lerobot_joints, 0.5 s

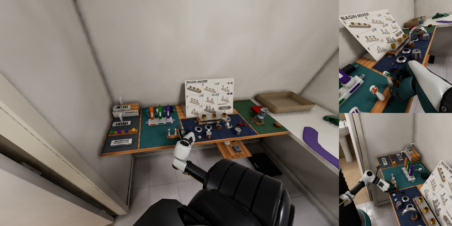R joints -22 28 114 -33 -77 147, 347 -479 34, 72 -26 -64, -35 -94 0, 8, tips 16 30 124, 16 63 125, 6 43 74, -10 40 66, -22 39 59. Torso joints 376. Base. Head -44 39. Camera 61 -64 636, 55 -54 -64, -69 -72 1
{"j1.pos": -21.9, "j2.pos": 27.8, "j3.pos": 113.6, "j4.pos": -33.2, "j5.pos": -76.6, "j6.pos": 147.4, "grip.pos": 8, "thumb_x.pos": 15.6, "thumb_y.pos": 30.1, "thumb_z.pos": 123.9, "index_x.pos": 15.7, "index_y.pos": 63.1, "index_z.pos": 124.9, "middle_x.pos": 6.2, "middle_y.pos": 43.3, "middle_z.pos": 73.6, "ring_x.pos": -9.9, "ring_y.pos": 40.1, "ring_z.pos": 65.6, "little_x.pos": -21.6, "little_y.pos": 39.3, "little_z.pos": 59.3, "t1.pos": 375.9, "forward.pos": 0.0, "left.pos": 0.0, "turn_left.pos": 0.0, "pan.pos": -44.0, "tilt.pos": 39.0}

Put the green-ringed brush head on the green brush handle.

{"j1.pos": -19.4, "j2.pos": 26.6, "j3.pos": 110.0, "j4.pos": -33.7, "j5.pos": -74.7, "j6.pos": 146.9, "grip.pos": 9, "thumb_x.pos": 14.8, "thumb_y.pos": 32.1, "thumb_z.pos": 124.5, "index_x.pos": 15.5, "index_y.pos": 61.6, "index_z.pos": 125.6, "middle_x.pos": 6.2, "middle_y.pos": 43.2, "middle_z.pos": 74.6, "ring_x.pos": -9.9, "ring_y.pos": 40.1, "ring_z.pos": 66.6, "little_x.pos": -21.0, "little_y.pos": 39.3, "little_z.pos": 59.9, "t1.pos": 376.0, "forward.pos": 0.0, "left.pos": 0.0, "turn_left.pos": 0.0, "pan.pos": -43.8, "tilt.pos": 38.9}
